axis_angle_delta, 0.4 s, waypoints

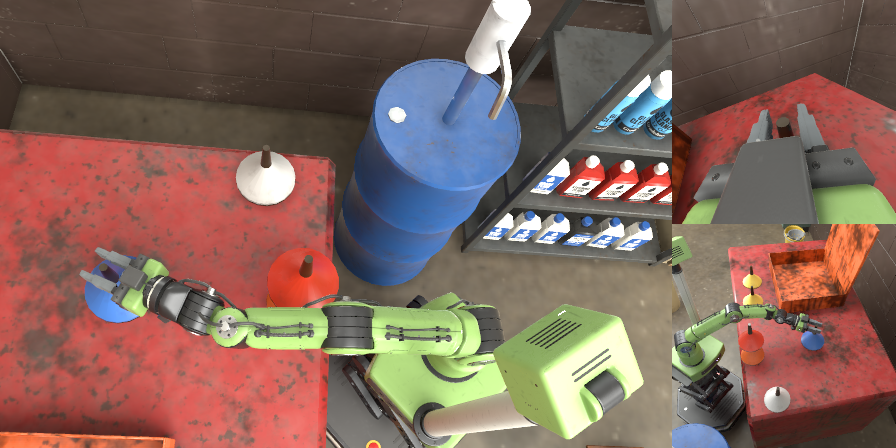R 596 472 187, 91 38 -17, 38 -92 0, 38. Camera 144 463 1227, 20 -34 -92, -68 -72 12

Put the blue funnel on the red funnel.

position: -4.1 -5.9 13.2; rotation: -0.01 -0.01 1.00 7.1; gripper: 0.1
